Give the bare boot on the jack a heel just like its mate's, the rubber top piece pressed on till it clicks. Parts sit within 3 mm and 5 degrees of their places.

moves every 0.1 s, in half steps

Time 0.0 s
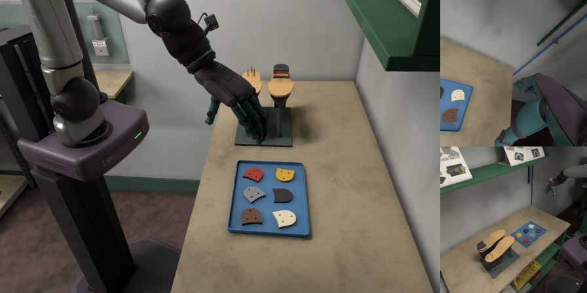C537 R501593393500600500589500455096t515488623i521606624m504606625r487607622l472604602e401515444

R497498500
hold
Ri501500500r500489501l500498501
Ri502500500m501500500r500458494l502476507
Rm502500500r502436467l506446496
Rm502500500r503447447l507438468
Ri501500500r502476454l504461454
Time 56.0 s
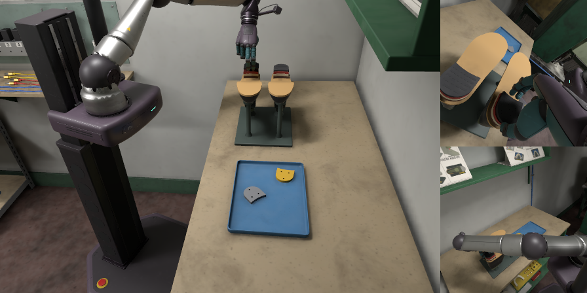C537 R520632557499600500483500401055t515511624i524580625m506581625r490541563l479539557e442563550

R499508499e500514508
R499506499e499514507
R497506497e499510507
Re502506504
Ri500498500
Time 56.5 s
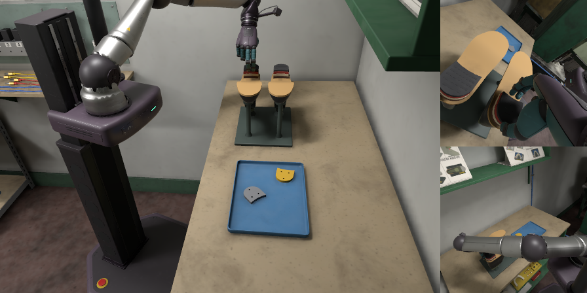C537 R520634556500600500483500401054t515512624i524580625m506581625r490541563l479539557e442564551

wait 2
Rt500501500i500499500m500499500
Rt500501500i500501500m500500501
Rt500498500i500503500m500502500
Rt500496500i500505500m500505500
Rt500495500i500505500
Ri500504500
Rt500498500r500500501l500500501
Rr500500502l500500502
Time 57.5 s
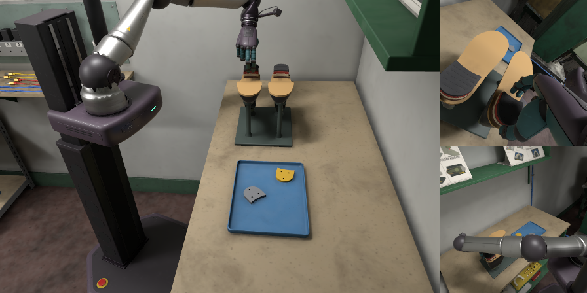C537 R520634556499600500483500401065t515506624i524587625m506586625r490541564l479539558e442564551

R499494499
R499486499
R497482500t500501500r500499501
R496484502
R494490503
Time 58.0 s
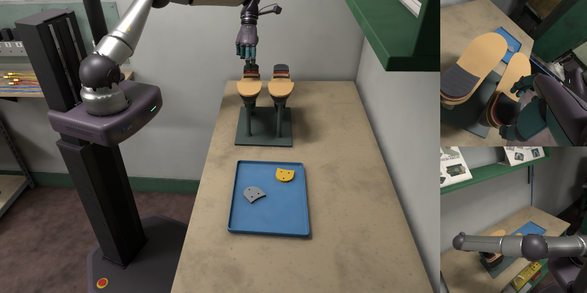C537 R520632557500600500483500401065t515507624i524587625m506586625r491540566l479539559e442563551

hold
hold
hold
Rt500513500i500488500m500488500
hold
Rt500512500i500488500m500488500
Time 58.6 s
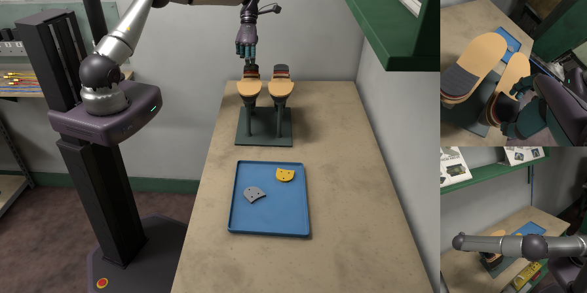C537 R520631557500600500483500401047t515515624i524578625m506578626r491540566l479539559e442563551

Rt500508500
Rt500502500i500495500m500495500
Rt500502500
Rt500499500i500499500m500498500
Rt501505499i499497499m500497499r500500499l500500499
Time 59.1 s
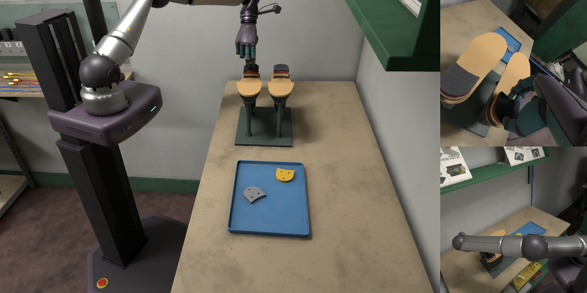C537 R520631557500600500483500401034t515521624i524571625m506570626r491540566l479539559e442563551

Rt500501500i500499500m500499500r499500500l501500500
Rt500505499i500497499m500497499r500500499l500500499
R499500499t500501500i500501500m500499500r500500501l500500501
R499504499t500500501m500501500
R499510499i500501501
R497514497
R497516497
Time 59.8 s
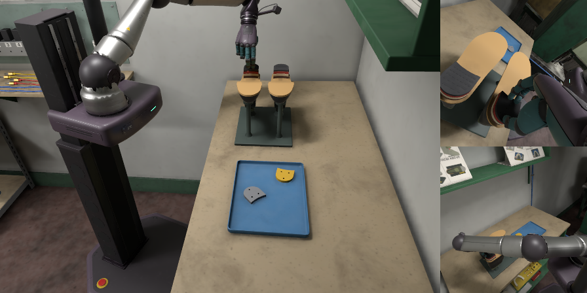C537 R520632557500600500483500401030t515524625i524570625m506569625r490540566l478539560e442563551

R497522497
R499526499
R497530500499500501500t500500499i500501500
R497532500
R499534499m500501501
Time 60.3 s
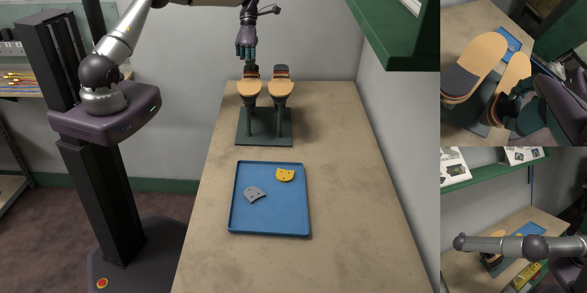C537 R520632557501600500483500401031t515523624i524569625m506569625r490540566l478539560e442564551

R499528499
R499516499t501505500i500499500m500499500r500500499l501500499
R499506499t501509499i500497499m500497499r500500497l501500497
R499498499t501511498i500495499m500496499
R497494497r500500497
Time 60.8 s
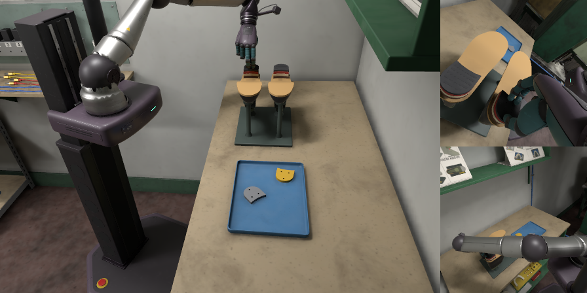C537 R520633558500600500484500401022t515529623i524566624m506566624r490540564l479539557e442564551

R497492492t501509499m500498500r500500497l500500498
R497490494t500501500i500501500m500501500r500500498
Rt499489502i500510501m500509501r500500501l500500501
Rt499477503i500519502m500518502l500500503
Rt499475502i500520501m500519501l500500504
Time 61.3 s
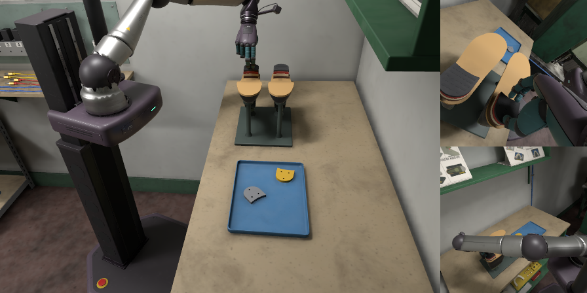C537 R520632557500600499483499401043t515519625i524578626m506577625r490540563l479539558e442563551

R497498497r500500502l500500502
Rl500500501
Rm500502500r500500502
hold
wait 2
R499504499
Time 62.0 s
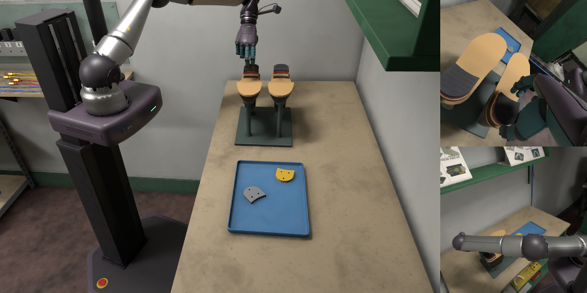C537 R520631557500600499483499401065t515506624i524587625m506587625r490540566l479539559e442563551

R499516499
R499522499
R499520499
R499512499
hold
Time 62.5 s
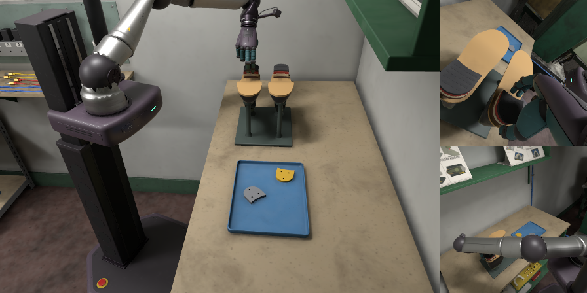C537 R520635557499600499483499401065t515506624i524587625m506587625r490540566l479539559e442564551

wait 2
Rt500505500i500494500m500495500
hold
Ri500494500m500495500
Rt500504500i500495500m500499500
Rt500504500i500500501
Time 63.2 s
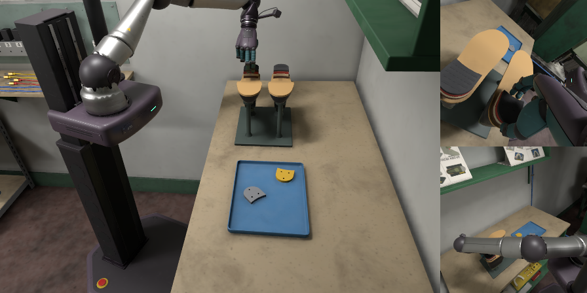C537 R520635557500600499483499401056t515511624i524581625m506583625r490540566l479539559e442564551

Rt501500500i500499500m500499500
Rt501504500i500497500m500497500r500501499
Rt501508499i499494499m500494499r500500497l500500497
Rt500511499i499493499m500493499l501500497
Rr500500497
Rt500511499i500493500m500493499r500500497l501501498
R496496499l501500498
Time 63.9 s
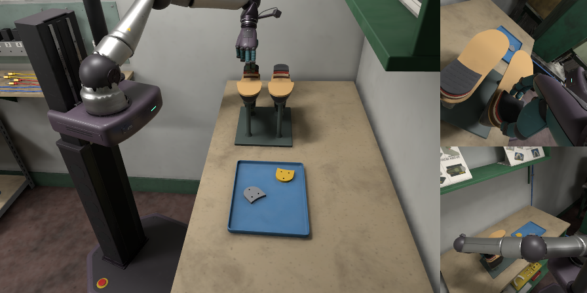C537 R520635557500600499483499401054t515513624i524581625m506582625r491540562l479540556e442565551

R496494499r500500497l500500498
R496492499r499500497l500500498
hold
Rr500501498l500501498
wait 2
Rt500506500i500497500m500497500
R497494500t499500500i499500500m500499500r500499501l500500501
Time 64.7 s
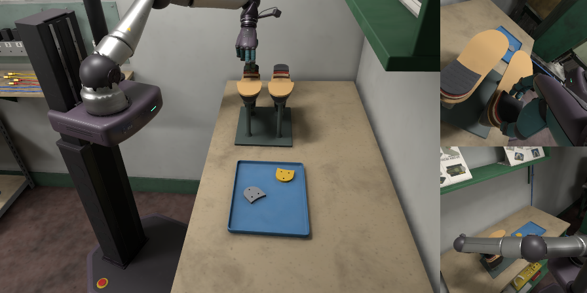C537 R520635557499600499483499401054t515512624i524580626m507582626r491541558l479541552e442564551

Rt500498500i500502500m500502500
Rt500496500i500504500m500504500
Rt500492500i500509500m500508500r499500502l500500501
Rt500493500r500500502l500500502
Rt500496500i500504500m500504500r500501505
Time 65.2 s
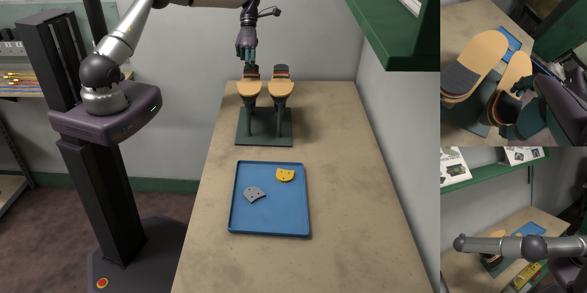C537 R520634557500600499483499401069t515505625i524589626m507589626r490540560l478541554e442564551

Rr500501504
R497484497l500500502
R494458495r500500502
R481436488r500500502
R458428478l500500502
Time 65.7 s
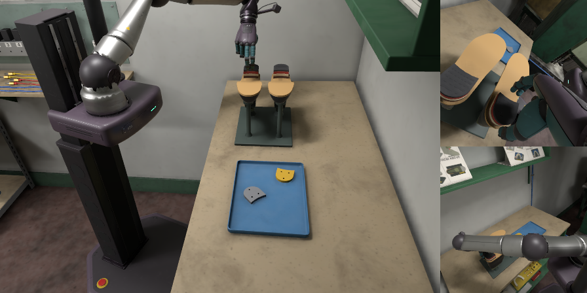C537 R519629556500600499483499401071t515504625i524589626m507590626r490540565l478540557e441562550

R426436462
R396448445r500500501
R383464439l501499502
R390476443e409420460
R420486457l500499501e442438460
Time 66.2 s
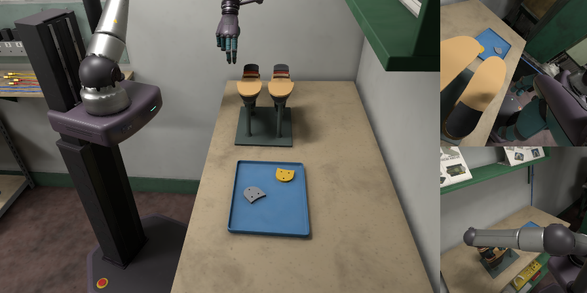C537 R501619547500600500484500401071t515504625i524589626m507590626r490540566l479540559e423544545

R454492474l500499500e472464472
Re492484488
hold
hold
R499500499
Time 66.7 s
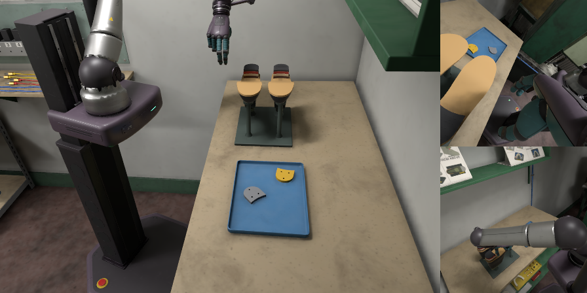C537 R495619544500600499483499401071t515504625i524589626m507590626r490540566l479539559e419539541

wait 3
R500498500
hold
hold
R500500497
hold
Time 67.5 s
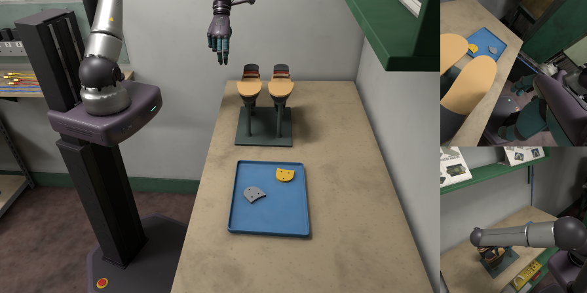C537 R496619544500600499483499401071t515504625i524589626m507590626r490540566l479539559e419540541

hold
hold
hold
hold
hold
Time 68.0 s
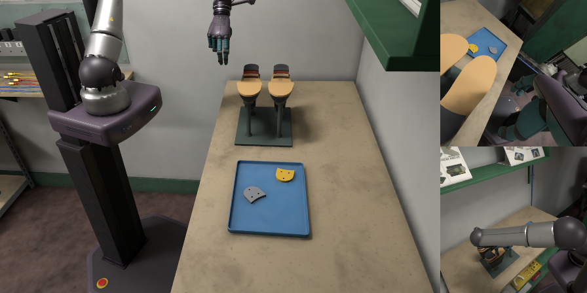C537 R496619544500600499483499401071t515504625i524589626m507590626r490540566l479539559e419540542

done
